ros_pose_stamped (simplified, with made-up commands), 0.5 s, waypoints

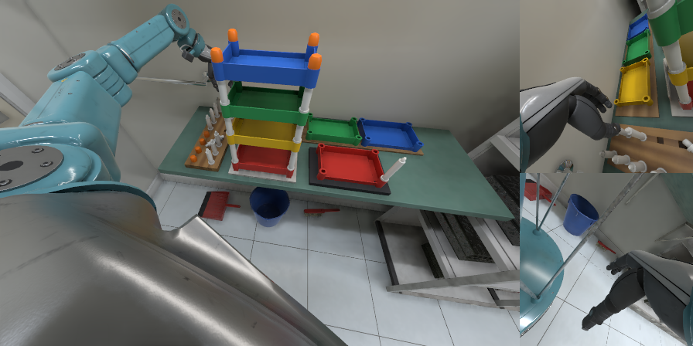R 129 -223 486, 4 -4 -100, 92 38 2, 96, tips 15 -12 123, 21 106 124, 4 106 125. L 561 552 1019, 5 -1 -100, -92 38 -5, 35, tips 15 -22 124, 21 -71 126, 4 -71 125. Base. Head 38 53. Camera 130 46 1343, 47 37 -80, 62 -79 0
right_pose: {position: {x: 0.1289, y: -0.2231, z: 0.4861}, orientation: {x: 0.556, y: 0.831, z: -0.006, w: 0.028}}
right_gripper: {position: 0.0960}
right_thumb: {thumb_x: 0.0150, thumb_y: -0.0120, thumb_z: 0.1231}
right_index: {index_x: 0.0212, index_y: 0.1057, index_z: 0.1242}
right_middle: {middle_x: 0.0040, middle_y: 0.1063, middle_z: 0.1253}
left_pose: {position: {x: 0.5611, y: 0.5522, z: 1.0193}, orientation: {x: -0.556, y: 0.831, z: -0.018, w: 0.018}}
left_gripper: {position: 0.0345}
left_thumb: {thumb_x: 0.0153, thumb_y: -0.0217, thumb_z: 0.1241}
left_index: {index_x: 0.0213, index_y: -0.0711, index_z: 0.1256}
left_middle: {middle_x: 0.0040, middle_y: -0.0714, middle_z: 0.1249}
base: {forward: 0.0000, left: 0.0000, turn_left: 0.000}
head: {pan: 0.666, tilt: 0.928}

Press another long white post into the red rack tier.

right_pose: {position: {x: 0.1290, y: -0.2229, z: 0.4859}, orientation: {x: 0.556, y: 0.831, z: -0.006, w: 0.028}}
right_index: {index_x: 0.0212, index_y: 0.1056, index_z: 0.1243}
left_pose: {position: {x: 0.5583, y: 0.5631, z: 0.9677}, orientation: {x: -0.555, y: 0.831, z: -0.018, w: 0.015}}
left_gripper: {position: 0.0346}
left_thumb: {thumb_x: 0.0152, thumb_y: -0.0212, thumb_z: 0.1241}
left_index: {index_x: 0.0213, index_y: -0.0711, index_z: 0.1255}
left_middle: {middle_x: 0.0040, middle_y: -0.0710, middle_z: 0.1249}
